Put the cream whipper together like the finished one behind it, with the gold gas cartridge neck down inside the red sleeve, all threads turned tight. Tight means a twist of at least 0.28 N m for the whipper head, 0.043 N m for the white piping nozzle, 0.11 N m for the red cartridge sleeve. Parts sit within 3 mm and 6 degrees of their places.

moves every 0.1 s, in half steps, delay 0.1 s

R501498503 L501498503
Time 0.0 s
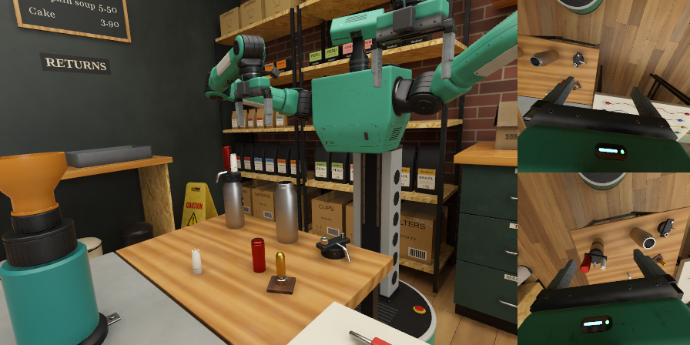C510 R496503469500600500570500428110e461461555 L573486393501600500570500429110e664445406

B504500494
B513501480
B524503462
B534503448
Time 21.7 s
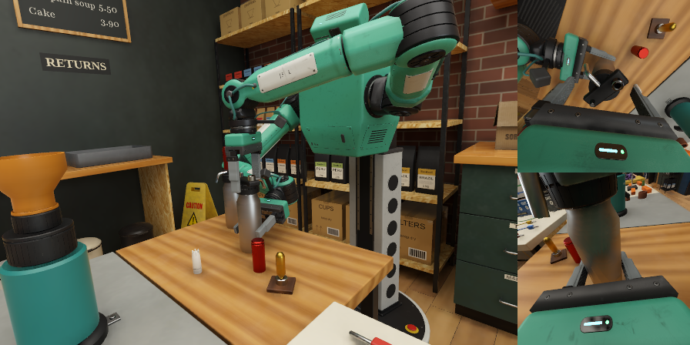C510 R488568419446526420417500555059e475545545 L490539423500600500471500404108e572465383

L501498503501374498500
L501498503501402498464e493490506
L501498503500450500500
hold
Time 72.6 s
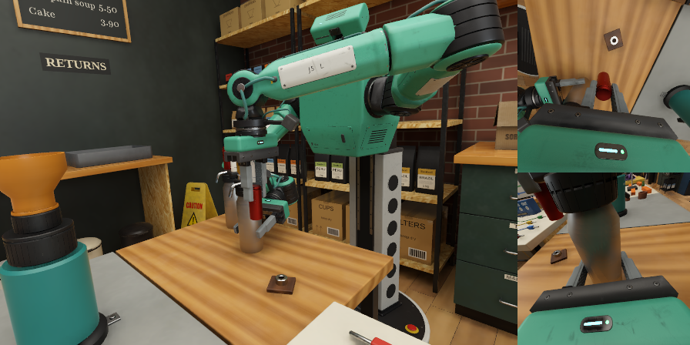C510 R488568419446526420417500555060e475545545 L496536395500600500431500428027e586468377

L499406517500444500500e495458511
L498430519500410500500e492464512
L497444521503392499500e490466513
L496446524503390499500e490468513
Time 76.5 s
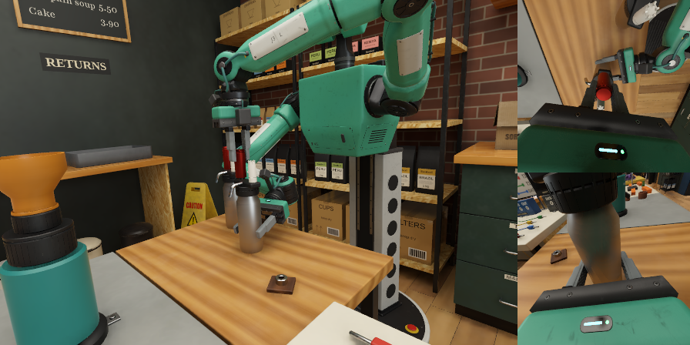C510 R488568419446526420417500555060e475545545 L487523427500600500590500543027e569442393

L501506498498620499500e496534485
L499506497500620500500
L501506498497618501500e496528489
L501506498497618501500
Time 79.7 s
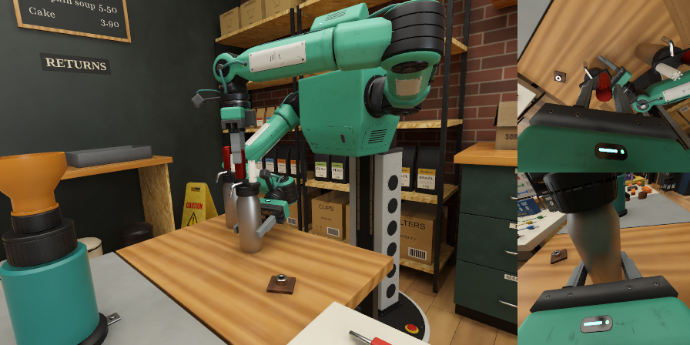C510 R488568419446526420417500555060e475545545 L486524427501600500515500599039e568467384

L500498504499492502500
L500498504499450502500e497494503
L501496503500404500500
L499496502500380500500e498486504
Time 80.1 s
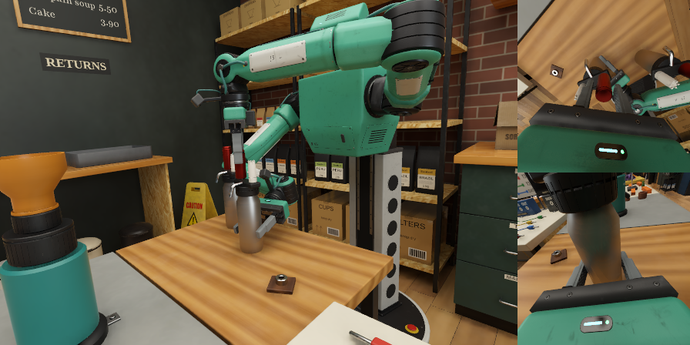C510 R488568419446526420417500555060e475545545 L486525427500600500492500600039e569467384

L499496502500376500500
L501494503500376500500e498484505
L501496503502376501500
L501496503502376501500e498484505
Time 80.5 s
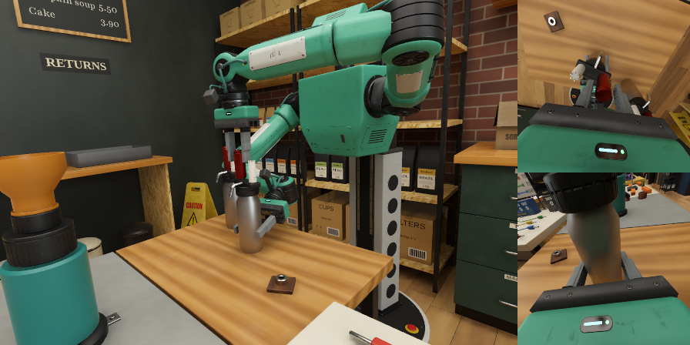C510 R488568419446526420417500555060e475545545 L486524427500600500417500556039e569464385

L501498503501374498500
L501498503501374498500e495484506
L501498503500374500500
L501496503500376500500e497482507
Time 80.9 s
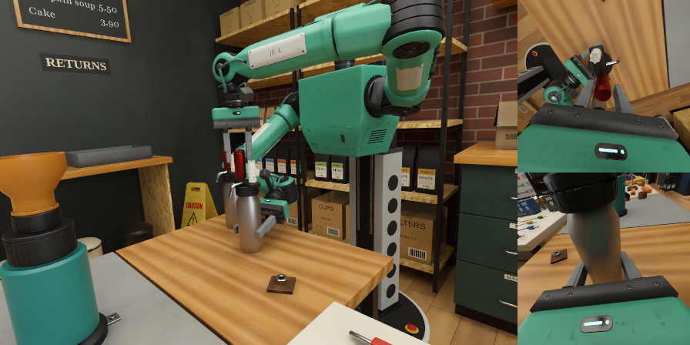C510 R488568419446526420417500555060e475545545 L486524427500600500405500470039e569461385

L501498503500376500500
L501498503500374500500e497482507
L501500503500376500500
L501498503500374500500e496480509
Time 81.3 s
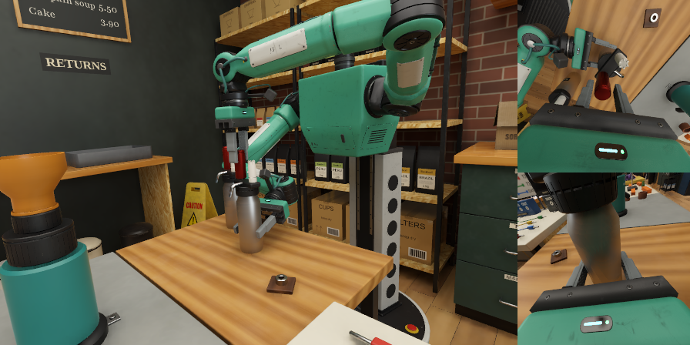C510 R488568419446526420417500555060e475545545 L486524427500600500464500407039e569457386

L501498503502374501500
L500496504502376501500e495478511
L501498503500376500500
L501498503500376500500e494476513
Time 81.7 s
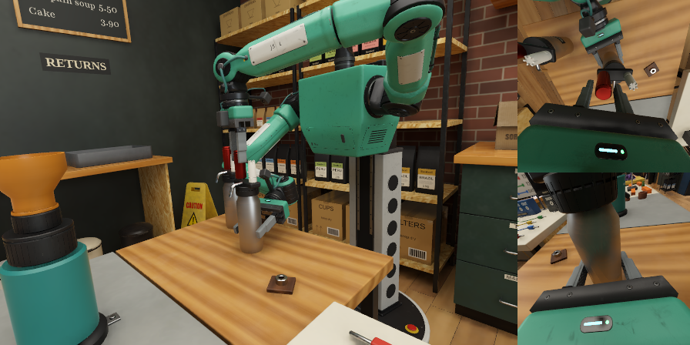C510 R488568419446526420417500555060e475545545 L486524427500600500551500414039e569452388

L501498503500384500477
L501496503502424501500
L501498503500470500500
hold
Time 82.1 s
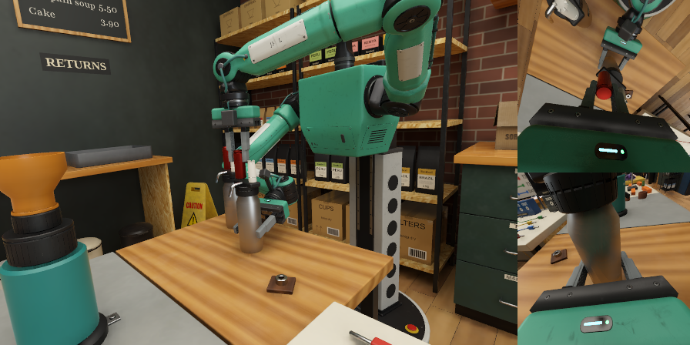C510 R488568419447526420417500555060e475545545 L486524427500600500593500463027e569448390

L500498504500508500500
L501498503500550500500e497510497
L501498503500596500500
L501498503500618500500e498526490
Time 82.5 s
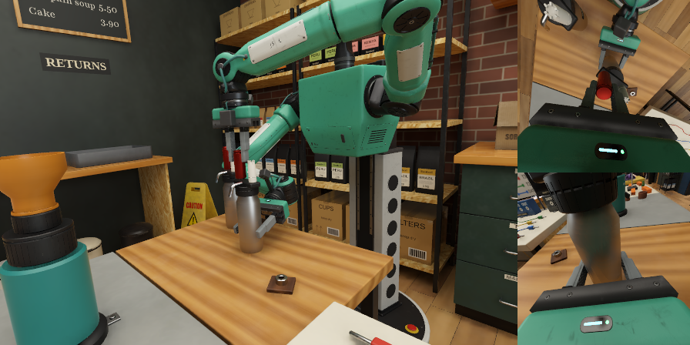C510 R488568419446526420417500555060e475545545 L486524427500600500582500443027e569449390

L501498503500624500500
L501498503498624499500e497524492
L501498503497626501500
L501498503497626501500e495518496
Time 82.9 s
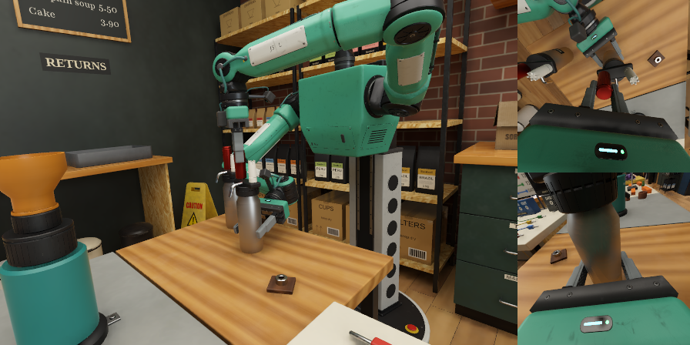C510 R488568419446526420417499555060e475545545 L486524427500600501508501400027e569454387

L502498501497626501500
L502498501497624501500e495516498
L500498500497624501500
L500498500497626503500e495518498
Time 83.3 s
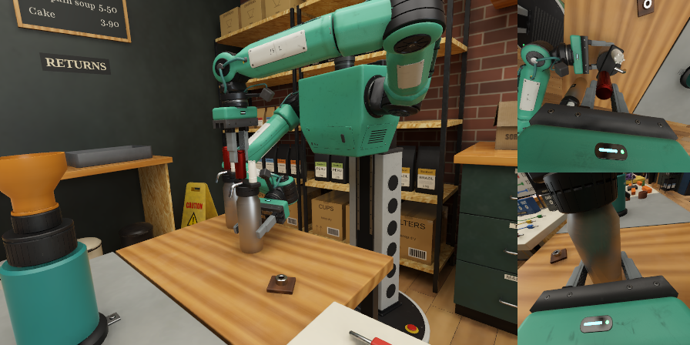C510 R488568419446526420417499555060e475545545 L486524427501600501427501432027e569458386

L500498500497626503500
L500498500497626503500e497516497
L500498500498624504500
L499498502498624504500e500518496
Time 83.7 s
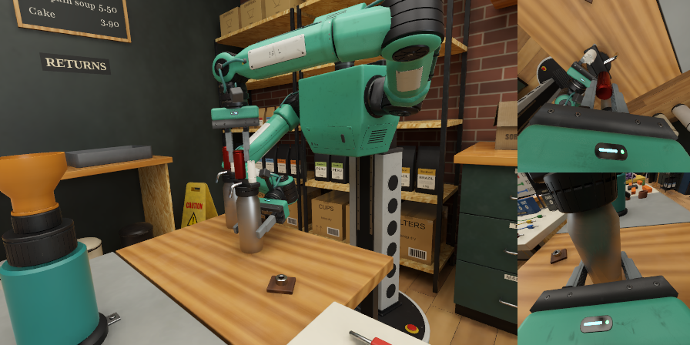C510 R488568419447527420417499555060e474544545 L486524427501600500401501515027e568462385

L499500502499626502500e496514498
L499500502499624502500
L499498502499626502500e496516498
L499498502499626502500
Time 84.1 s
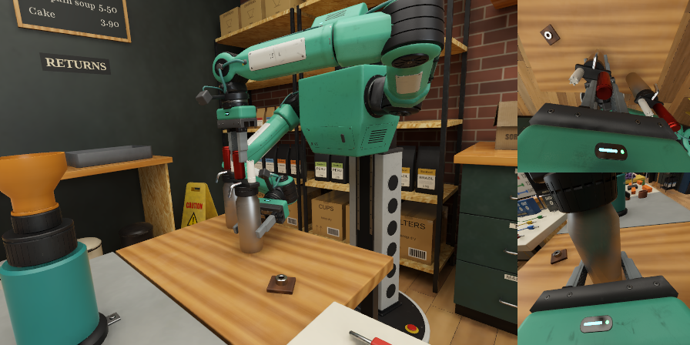C510 R488568419447526420417500555060e475545545 L486524427501600500450500586027e568465384

L499498502499618502500e496510500
L499498502497574501500
L501498503497530501500
hold
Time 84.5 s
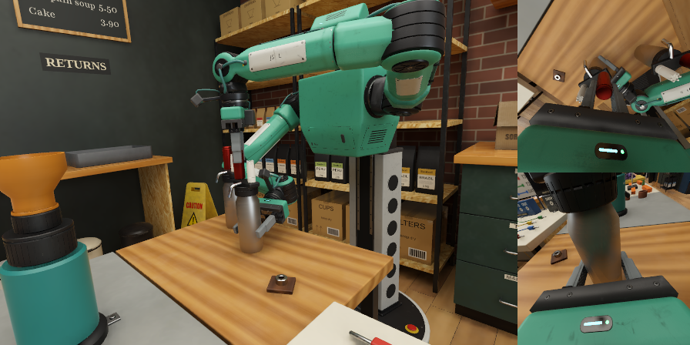C510 R487568419447526420417501555060e475545545 L486524427500600501514499599027e569467384

hold
L499498502497498501512
hold
hold
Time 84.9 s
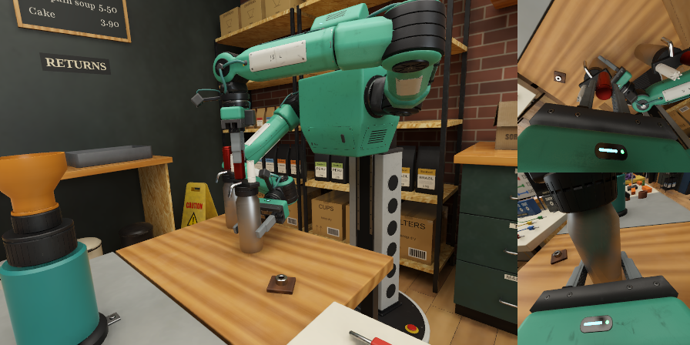C510 R488568419447526419417500555060e475545545 L486524427500600500515500599039e569467384

hold
L503498503500492500500
L501498503500452500500
L501498503500406500500e497492503
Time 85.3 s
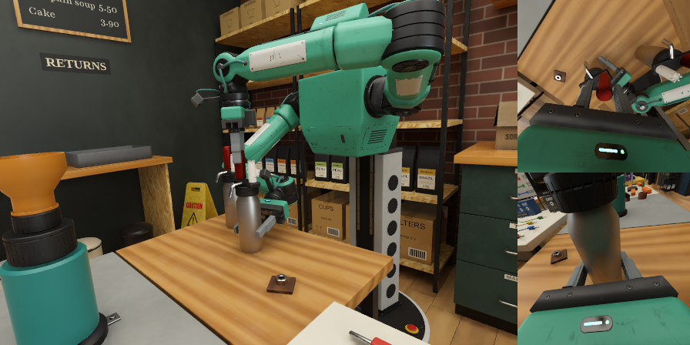C510 R488568419446525419417500555060e475545545 L486524427500600500509500600039e569467384

L500498504500380500500
L500498504500374500500e496488505
L501498503500374500500
L501496503500374500500e498484505
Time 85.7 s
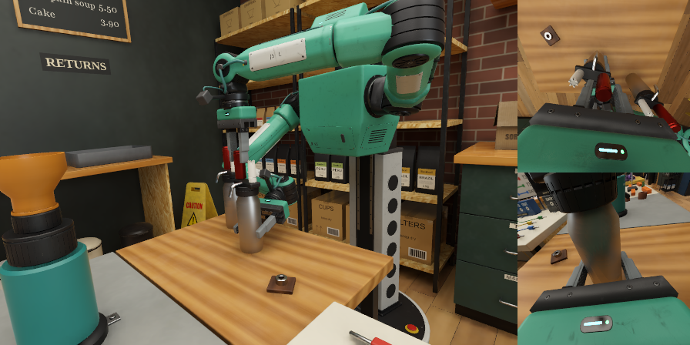C510 R488568419446525420417500555060e475545545 L486524427500600500432500573039e569465384

L501498503502376501500
L501498503502376501500e498484505
L503498503501374498500
L500496504501376498500e497480507
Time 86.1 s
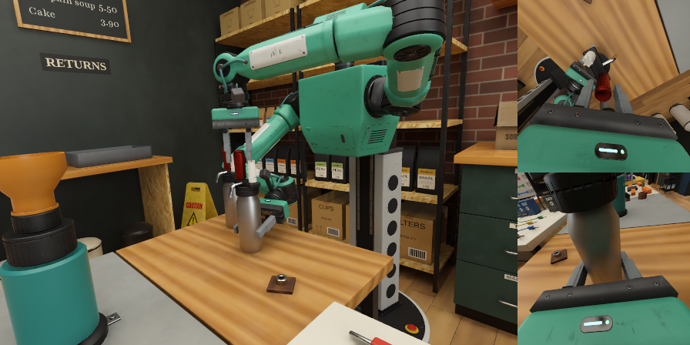C510 R488568419446526420417500555060e475545545 L486524427500600500400500492039e569462385

L501498503500374500500
L501498503500374500500
L501498503500376500500e497482507
L501498503500374500500
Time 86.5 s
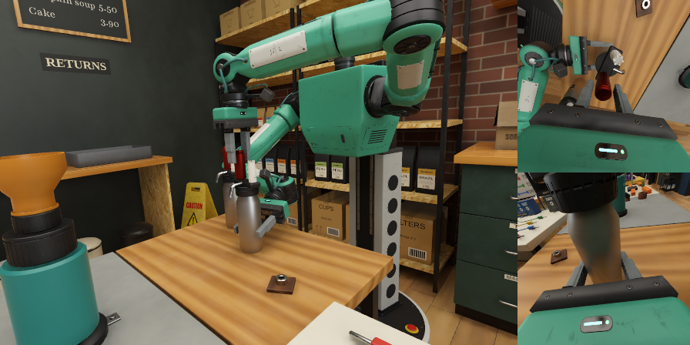C510 R488568419446526420417500555060e475545545 L486524427500600500444500417039e569458386

L501496503500376500500e499478508
L501498503502374501500
L500498504502374501500e496480509
L501498503500374500500
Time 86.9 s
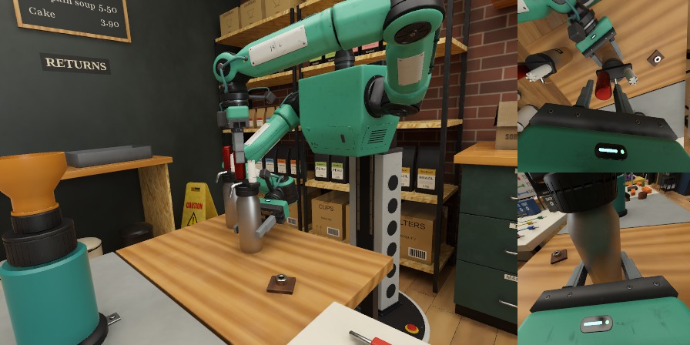C510 R488568419446526420417500555060e475545545 L486524427500600500530500405039e569454387

L500496504500376500500e494478513
L501498503500384500477
L501498503502424501500
L501498503502470501500
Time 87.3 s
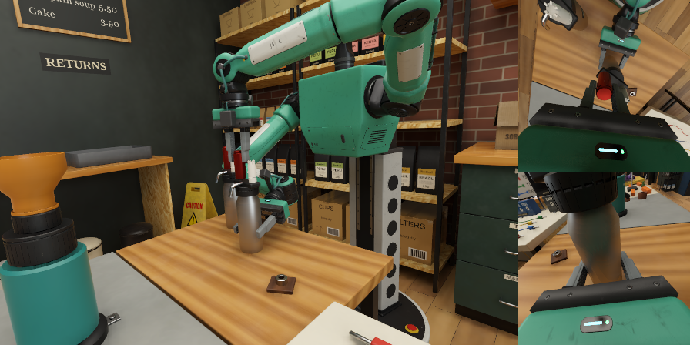C510 R488568419446526419417500555060e475545545 L486524427500600499591500459027e569449389

hold
L500498504500508500500
L500498504500550500500e495510498
L501498503500596500500
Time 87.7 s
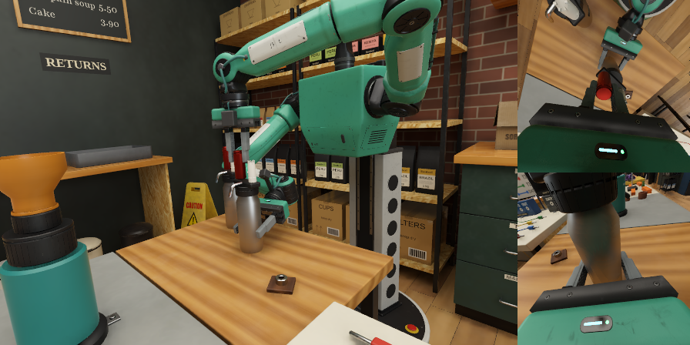C510 R488568419446526420417500555060e475545545 L486524427500600500591500459027e569449390

L501498503500622500500e497522492
L502498501500626500500
L501498503497624501500e496522494
L501498503497624501500
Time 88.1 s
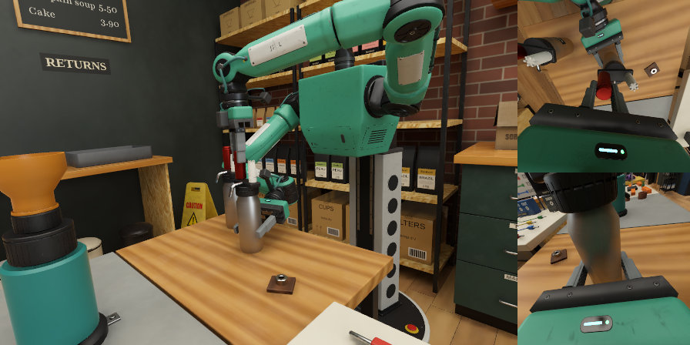C510 R488568419446526420417500555060e475545545 L486524427500600501529501404027e569453388

L501498503497624501500e495518496
L502498501497626501500
L502498501497626501500e495518496
L500498500497624501500
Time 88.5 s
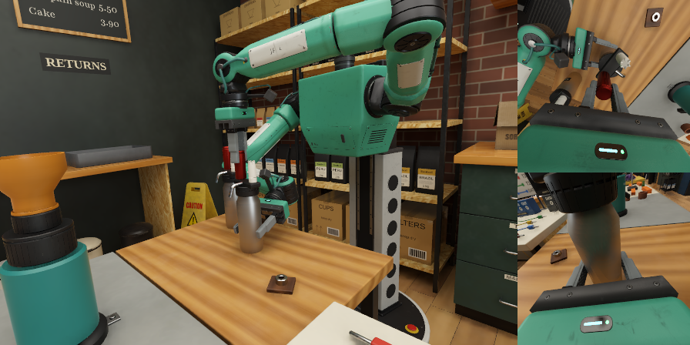C510 R488568419446526420417499555060e475545545 L486524427500600501443501418027e569457386

L500498500497624501500e495518498
L499498502497624503500
L499498502497626503500e497518497
L499498502498626504500e496512498
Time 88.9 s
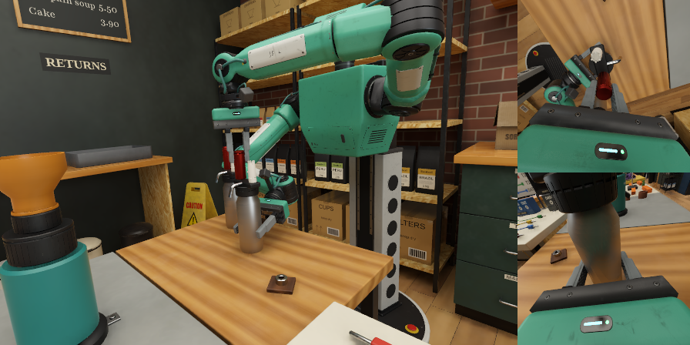C510 R488568419447526420417499555060e475545545 L486524427501600500400501492027e569461385

L499498502499626502500
L501498503499626502500
L501498503499626502500e500520496
L501498503499624502500e499514497
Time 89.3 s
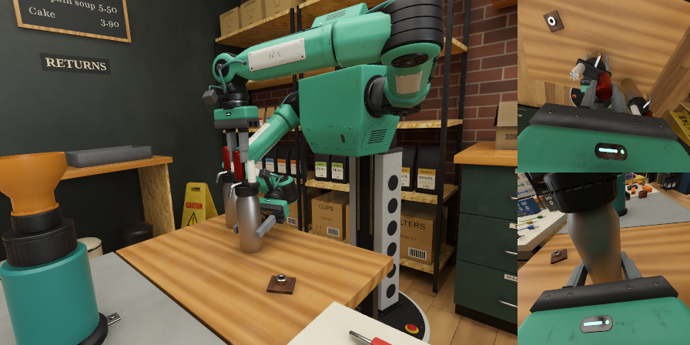C510 R488568419447526420417500555060e475545545 L486524427501600500432500573027e568465384

L501498503499626502500e496510500
L499498502497618501500
L499498502497576501500
hold
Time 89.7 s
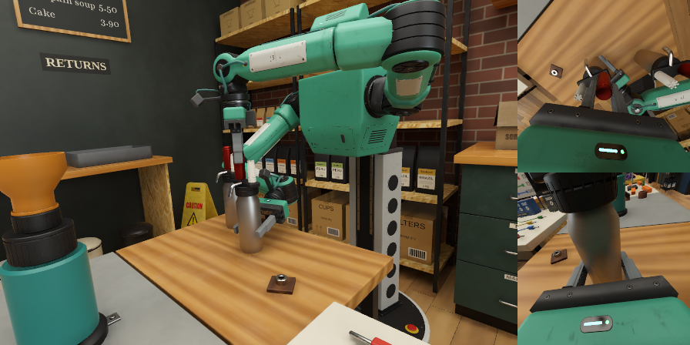C510 R488568419447526420417500555060e475545545 L486524427500600501509499600027e569467384

hold
hold
L499498502498500499512
hold
L501498503
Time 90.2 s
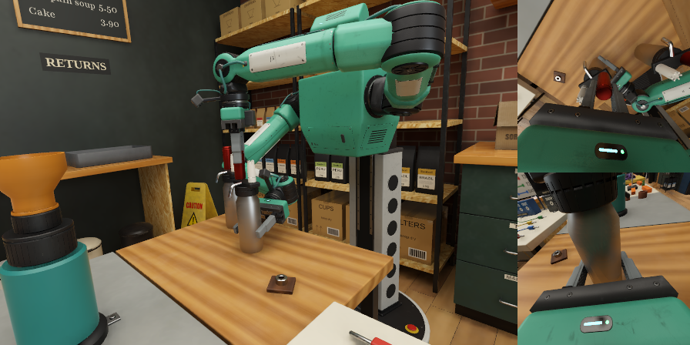C510 R488568419447526420417500555060e475545545 L486524427500600501515499599035e568468384

hold
L501498503499474502500
L501498503499426502500e499492502
L501498503500390500500
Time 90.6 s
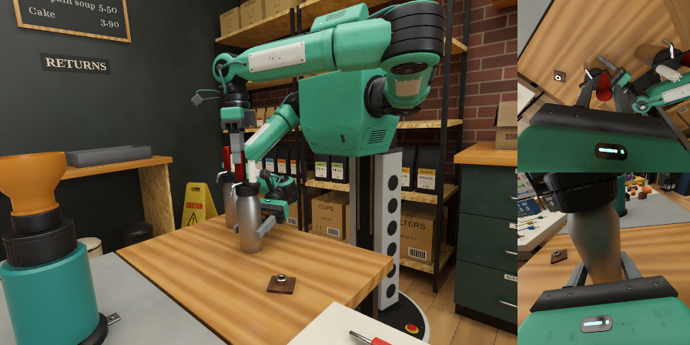C510 R488568419446525419417500555060e475545545 L486524427500600500509500600039e568468384

L501498503500378500500e498486504
L501498503500374500500
L501496503500374500500e498484505
L502498505503374499500
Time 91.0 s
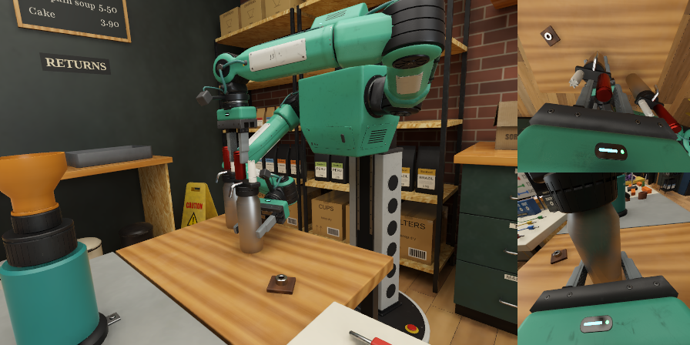C510 R488568419446526420417500555060e475545545 L486524427500600500432500573039e569465384

L500498504502374501500e498484505
L501498503500376500500
L501498503500376500500e495482506
L501498503501374498500
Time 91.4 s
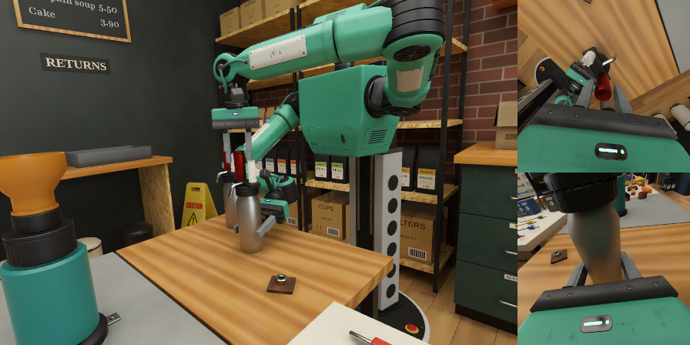C510 R488568419446526420417500555060e475545545 L486524427500600500400500493039e569462385

L501496503500374500500e497482507
L501500503500374500500
L501498503500374500500e497482507
L501498503503374499500
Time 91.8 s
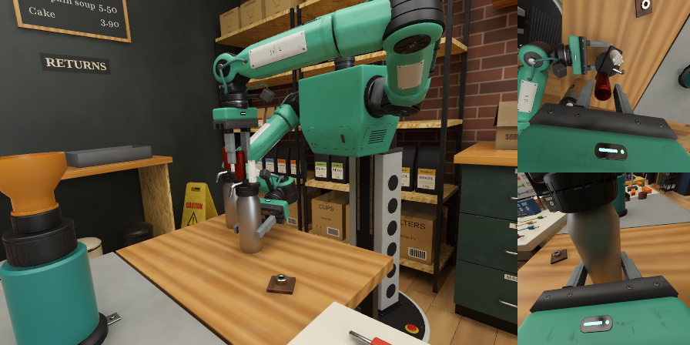C510 R488568419446526420417500555060e475545545 L486524427500600499444499417039e569458386

L501496503502376501500e496480509
L501498503500374500500
L500496504500376500500e495478511
L500498504500374500500
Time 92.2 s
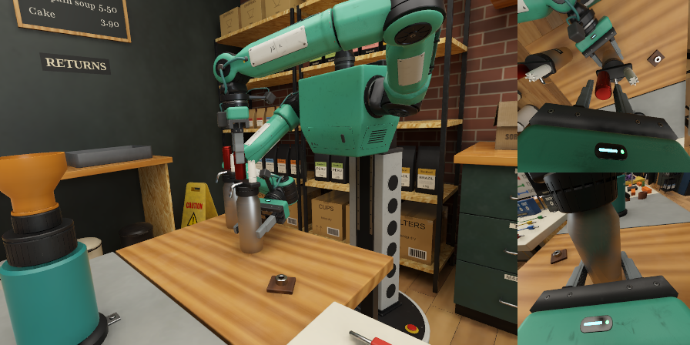C510 R488568419446526420417500555060e475545545 L486524427500600500530500405039e569454387

L501498503500374500500e494476513
L501498503500376500500
L501496503502376501500e497476512
L501498503502376501500
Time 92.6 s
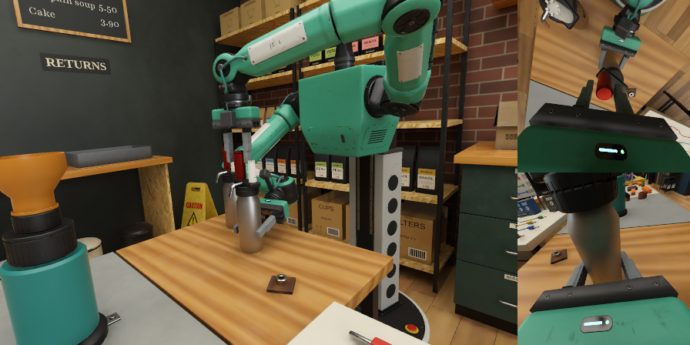C510 R488568419446526420417500555060e475545545 L486524427500600499593500464039e569449390

L501498503500374500500e495474515
L501498503500402500477
L501498503500450500500
L501498503500486500500
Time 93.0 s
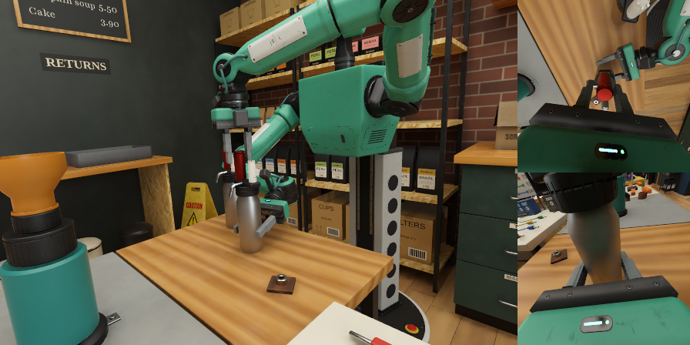C510 R488568419446526419417500555060e475545545 L486524427500600500589500545035e569443392

hold
L501498503499528502500
L501498503499574502500e497518492
L501498503499610502500
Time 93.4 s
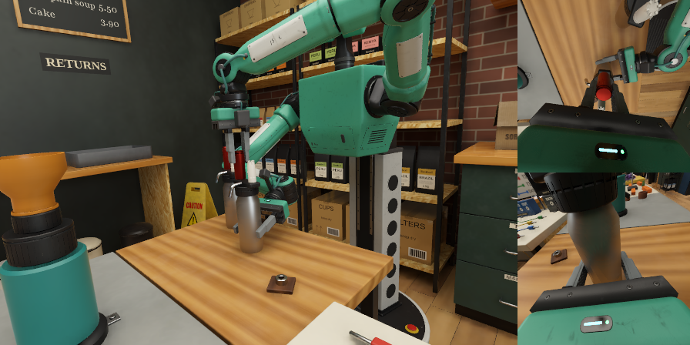C510 R488568419447526419417500555060e475545545 L486524427500600500589500545027e569444392

L501498503497624501500e496528489
L501498503497626501500
L499498502497626501500e495526491
L499498502499626502500
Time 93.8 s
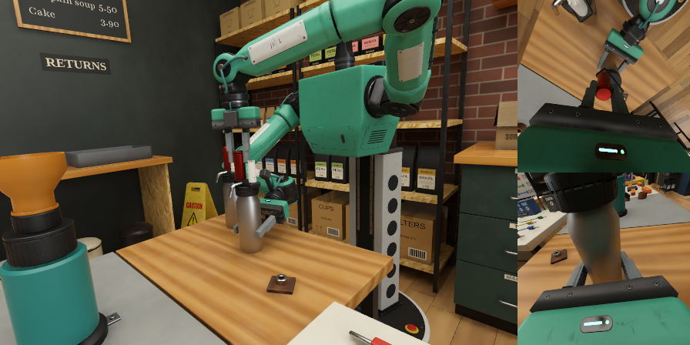C510 R488568419446525420417500555060e475545545 L486524427500600500593500464027e569449389

L501498503499624502500e497522492
L501498503499624502500
L501498503497626501500e494522495
L501498503497626501500
